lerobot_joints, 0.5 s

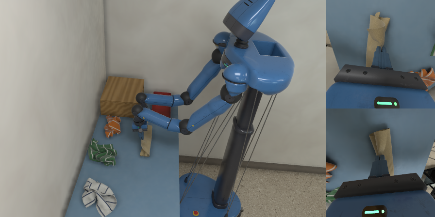R joints -14 24 76 2 -109 -75, 531 -93 928, -16 0 -99, -99 0 16, 2. L joints -18 28 72 3 -109 -72, 541 59 936, -16 0 -99, 99 0 -16, 3. Torso joints 777. Base. Camera 471 1508 2245, -3 -81 -59, -100 -3 9
{"right_j1.pos": -14.1, "right_j2.pos": 24.2, "right_j3.pos": 76.5, "right_j4.pos": 2.5, "right_j5.pos": -109.4, "right_j6.pos": -75.1, "right_grip.pos": 2, "left_j1.pos": -17.5, "left_j2.pos": 27.8, "left_j3.pos": 72.2, "left_j4.pos": 2.9, "left_j5.pos": -108.7, "left_j6.pos": -71.6, "left_grip.pos": 3, "t1.pos": 776.9, "forward.pos": 0.0, "left.pos": 0.0, "turn_left.pos": 0.0}

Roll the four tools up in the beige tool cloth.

{"right_j1.pos": -13.3, "right_j2.pos": 30.3, "right_j3.pos": 62.3, "right_j4.pos": 2.8, "right_j5.pos": -104.5, "right_j6.pos": -76.6, "right_grip.pos": 1, "left_j1.pos": -16.3, "left_j2.pos": 35.0, "left_j3.pos": 54.6, "left_j4.pos": 3.5, "left_j5.pos": -101.3, "left_j6.pos": -73.2, "left_grip.pos": 3, "t1.pos": 776.8, "forward.pos": 0.0, "left.pos": 0.0, "turn_left.pos": 0.0}
